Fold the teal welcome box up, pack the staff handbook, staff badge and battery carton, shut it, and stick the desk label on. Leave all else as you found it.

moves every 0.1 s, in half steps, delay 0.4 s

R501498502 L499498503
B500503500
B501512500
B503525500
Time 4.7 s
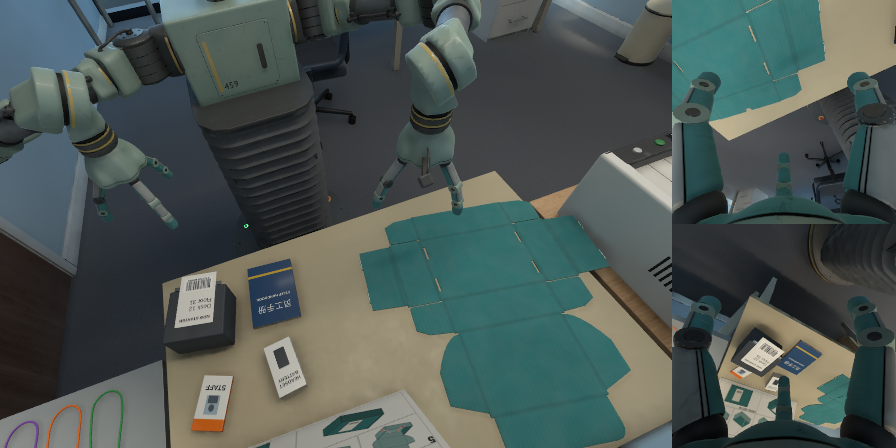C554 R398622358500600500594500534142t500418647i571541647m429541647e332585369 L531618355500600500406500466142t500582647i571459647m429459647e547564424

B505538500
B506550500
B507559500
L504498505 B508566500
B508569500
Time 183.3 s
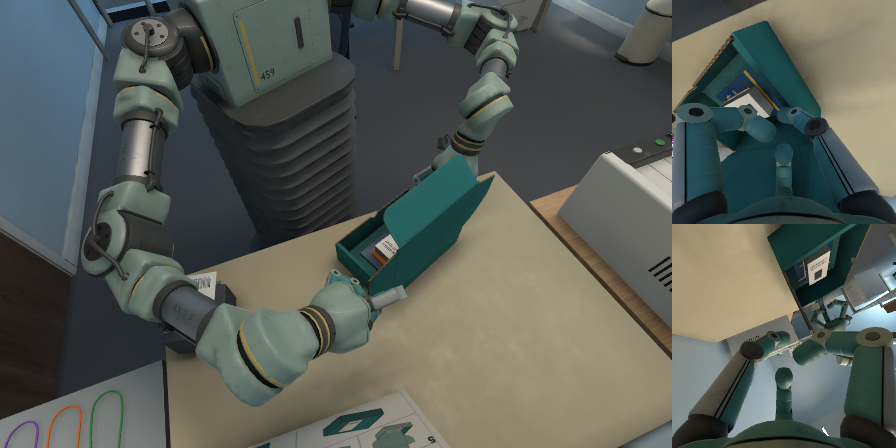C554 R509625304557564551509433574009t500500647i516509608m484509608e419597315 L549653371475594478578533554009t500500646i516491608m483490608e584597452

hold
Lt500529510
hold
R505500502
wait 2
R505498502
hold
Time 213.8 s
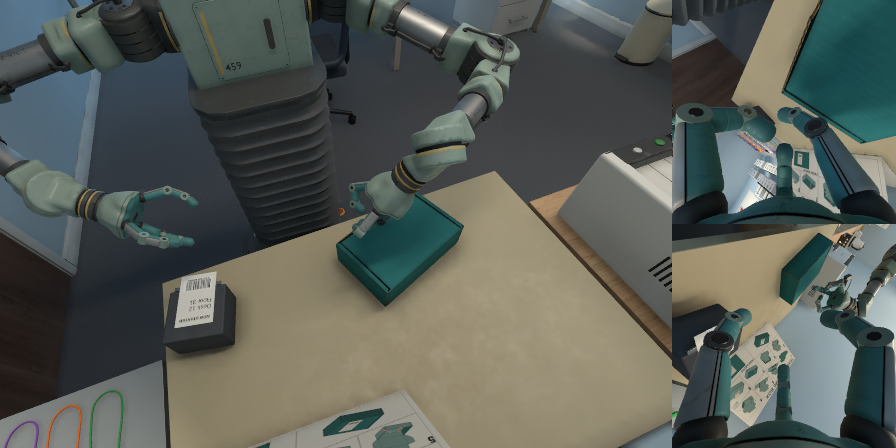C554 R414632348591541490540409495109t500439653i555531648m445531648e310576393 L503641351443582496582557502009t500500647i516491608m483491609e572593414

R503504509499506496500t500513500i490494500m510494500 L526498514500494500500
R503512516497512492500i491495500m510494500 L549498526499488498500
R501518521496518489500t500509499i491495499m509495499 L567498536499484498500
R500520523494520489500t500505499i491495499m509495499 L575496540499482498500
R500522523494520489500t500505500i491495500m509495500 L577496541500480500500
R500524523495520491500t500505500i490494500m510494500 L577498539500480500500
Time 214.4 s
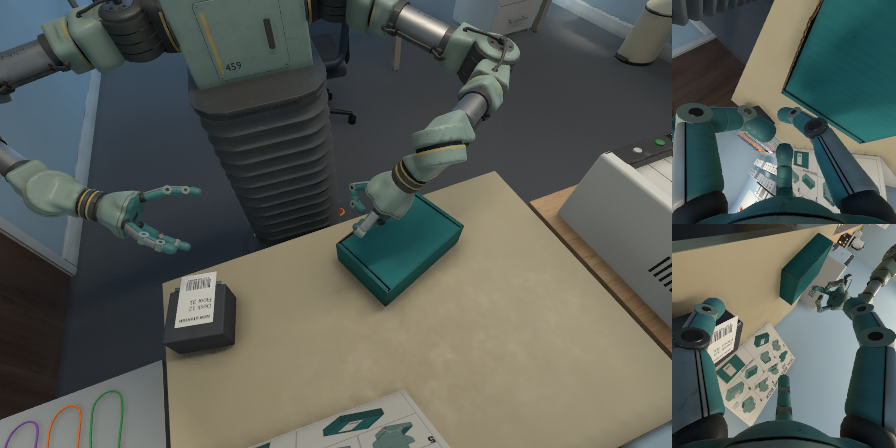C554 R414632348591540490540409495135t500425647i566538647m434538647e310576393 L503641351443582496582557502009t500500647i516491608m483491609e573593415

R499526522497520491500t500507500i490494500m511494500 L577498539502480499500
R497528516497520491500t500508500i490494500m510494500 L574498538502482499500
R496530512497520491500t500508500i490494500m510494500 L575498540500482500500
R493530504495520491500t500508500i490494500m510494500 L575498540500482500500
R493528498494520489500t500508500i489494500m510494500 L577498539500480500500
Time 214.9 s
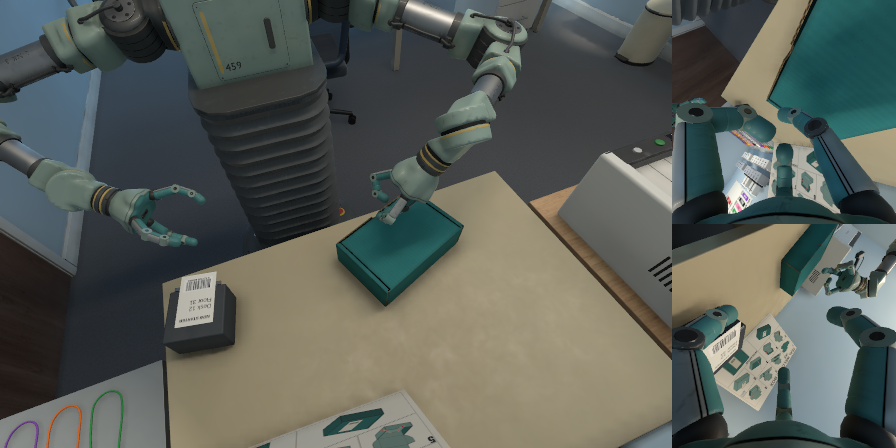C554 R414636352592533477532406493105t500437647i551529647m449529647e309580397 L517641358445582489582557512009t500500647i516491608m483491609e580591428

R491526492494520489500t500508500i489494500m510494500 L577498539500480500500
R492526488494520489500t500511500i489494500m511494500 L576498537498480501500
R491524486495520491500t500512500i489494500m511494500 L574496538498482501500
R491524486495520491500t500512500i495497500m505497500 L575498540499482503500
R489522487497520491500t500512500i496497500m505497500 L570496537501482502500
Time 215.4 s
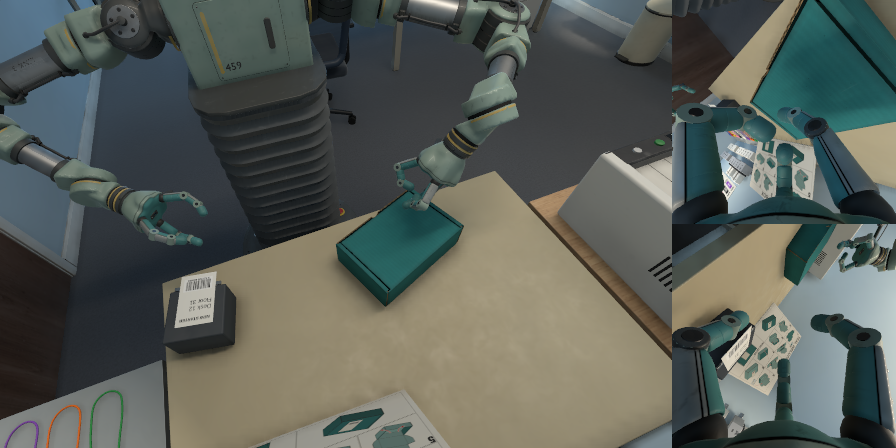C554 R413641353590527465525404491072t500449647i535520647m465520647e309585399 L532641365447583482580556523009t500500647i516491608m483491609e585588443

R489522485496522489500t500512500 L551498527
R489522485497520491500t500503499i493496498m507496498
R490522484497516492500t500503500i499500500m501500500 L508498506
R490522482t500504499i496498499m503498499
R492522482t500509497i492495496m508495496
